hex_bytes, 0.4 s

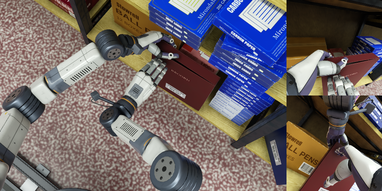R 22 1084 401, 42 70 58, 42 -72 56, 96, tips 15 -12 123, 21 105 124, 4 106 125, -13 107 122, -28 104 102. L 82 1039 449, 61 73 -32, -54 7 -84, 12, tips 68 -49 108, 21 -75 126, 4 -76 125, -13 -76 122, -27 -76 109. Base. Camera 1323, 0 96 29, 100 0 0

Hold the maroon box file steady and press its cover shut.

80B8748777F78027F20008008008008008008007FF80E8018008008008008008007F085380E808803801FFF7F37C58187F78437F67FF84F7FE80D8387F97FD83D809800800800
